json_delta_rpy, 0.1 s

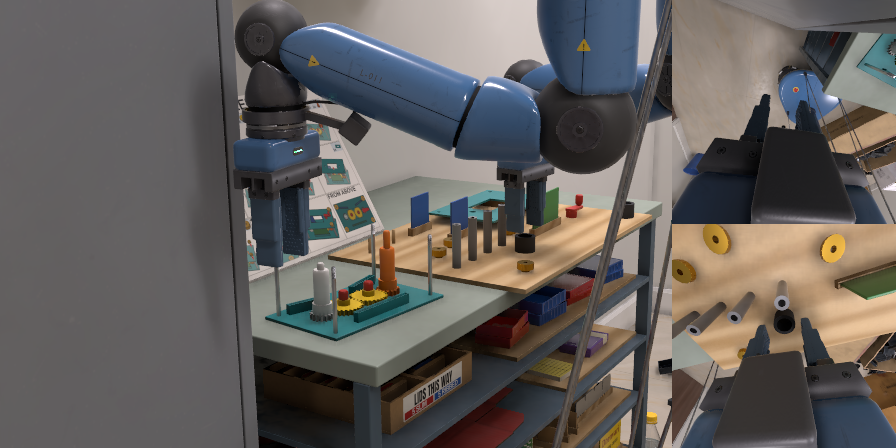R 337 -356 59, 0 0 -100, -22 -97 0, 47. L 371 289 173, 0 0 -100, 0 -100 0, 39. Base. Camera -204 1116 451, 51 -83 -24, -86 -51 -4

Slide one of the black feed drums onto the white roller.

{"right": {"position": {"x": 0.0, "y": 0.0, "z": -2.1}}}
